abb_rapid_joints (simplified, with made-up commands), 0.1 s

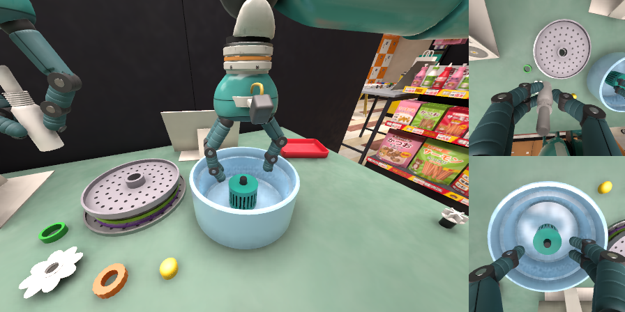R joints 81 44 -64 110 78 -94 -10, 417 -76 94, 0 -1 -100, 0 100 -1, 70, tips 0 -44 146, 12 43 147, -12 43 147. L joints 86 65 -57 118 -87 97 -13, 415 178 193, 1 0 -100, 8 -100 0, 11, tips 0 14 144, 12 -13 146, -12 -14 146. Torso joints 458. Base. Head -11 30. Camera 195 -17 248, 85 -16 -50, -19 -98 0
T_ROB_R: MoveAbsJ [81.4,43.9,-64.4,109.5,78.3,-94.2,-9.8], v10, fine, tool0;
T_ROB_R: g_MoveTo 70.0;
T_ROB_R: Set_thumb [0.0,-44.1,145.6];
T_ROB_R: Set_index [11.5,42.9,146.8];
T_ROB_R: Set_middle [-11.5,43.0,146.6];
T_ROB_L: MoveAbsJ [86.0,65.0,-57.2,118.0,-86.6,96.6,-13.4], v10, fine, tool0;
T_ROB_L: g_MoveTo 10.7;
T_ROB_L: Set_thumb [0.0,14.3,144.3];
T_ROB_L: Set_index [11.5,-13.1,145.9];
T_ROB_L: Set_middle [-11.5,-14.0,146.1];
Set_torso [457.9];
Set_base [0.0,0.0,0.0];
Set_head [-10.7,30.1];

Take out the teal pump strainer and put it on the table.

T_ROB_R: MoveAbsJ [80.6,43.9,-64.7,109.5,77.3,-93.4,-10.0], v80, fine, tool0;
T_ROB_R: g_MoveTo 70.6;
T_ROB_R: Set_thumb [0.0,-44.4,145.6];
T_ROB_R: Set_index [11.5,43.3,146.8];
T_ROB_R: Set_middle [-11.5,43.4,146.6];
T_ROB_L: MoveAbsJ [85.9,65.3,-56.9,117.9,-86.5,96.7,-17.8], v30, fine, tool0;
T_ROB_L: g_MoveTo 0.2;
T_ROB_L: Set_thumb [0.0,-7.9,132.3];
T_ROB_L: Set_index [11.5,6.1,136.9];
T_ROB_L: Set_middle [-11.5,5.6,136.8];
Set_base [0.0,-0.2,0.0];
Set_head [-10.5,30.0];
